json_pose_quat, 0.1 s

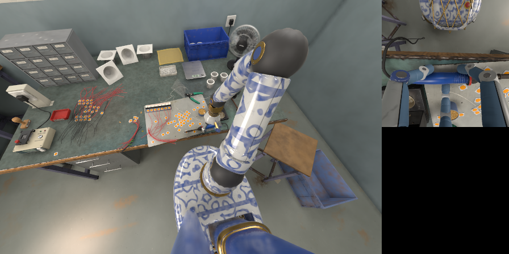R 362 -61 783, 0 4 -100, 48 88 4, 46, tips 0 -34 146, 30 18 147, -20 12 147. Base. Camera 4 137 1481, 48 -11 -87, -22 -98 0
{"arm": {"position": [0.362, -0.061, 0.783], "rotation": [0.006, -0.248, -0.968, -0.021], "gripper": 0.046, "thumb": [0.000, -0.034, 0.146], "index": [0.030, 0.018, 0.147], "middle": [-0.020, 0.012, 0.147]}, "base": [0.000, 0.000, 0.000]}

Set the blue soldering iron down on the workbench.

{"arm": {"position": [0.362, -0.060, 0.782], "gripper": 0.051, "index": [0.029, 0.018, 0.146], "middle": [-0.029, 0.017, 0.147]}}
